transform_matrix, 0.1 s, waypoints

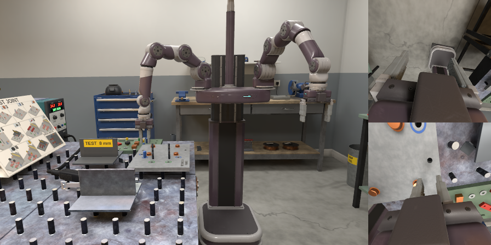R 237 -508 112, 1 0 -100, 0 -100 0, 31. L 510 283 279, 0 0 -100, 0 -100 0, 94. Base. Camera 1580 -249 481, -98 -3 -19, -3 100 -2
right matrix: 1.000 -0.003 0.014 0.237 -0.003 -1.000 -0.003 -0.508 0.014 0.003 -1.000 0.112; gripper: 0.031
left matrix: 1.000 0.000 -0.003 0.510 0.000 -1.000 -0.001 0.283 -0.003 0.001 -1.000 0.279; gripper: 0.094
base: 0.000 0.000 0.000

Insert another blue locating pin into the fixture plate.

right matrix: 1.000 0.000 -0.001 0.135 0.000 -1.000 -0.001 -0.524 -0.001 0.001 -1.000 0.101
left matrix: 1.000 0.000 -0.001 0.510 0.000 -1.000 -0.001 0.283 -0.001 0.001 -1.000 0.279
